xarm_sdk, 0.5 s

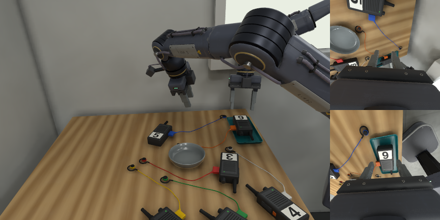R 510 85 85, -15 22 -97, -68 -73 -6, 65. L 575 301 164, 7 -41 -91, 55 -74 38, 36. Camera -20 819 520, 73 -51 -45, -60 -80 -6
right.set_servo_cartesian([510.3, 85.4, 85.1, -176.4, 14.8, -42.4])
right.set_gripper_position(506)
left.set_servo_cartesian([574.6, 300.6, 163.9, 157.6, 9.9, 32.6])
left.set_gripper_position(278)

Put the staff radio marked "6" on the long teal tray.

right.set_servo_cartesian([509.6, 84.9, 145.2, -176.5, 14.8, -42.4])
left.set_servo_cartesian([574.8, 300.6, 163.8, 157.6, 9.9, 32.6])
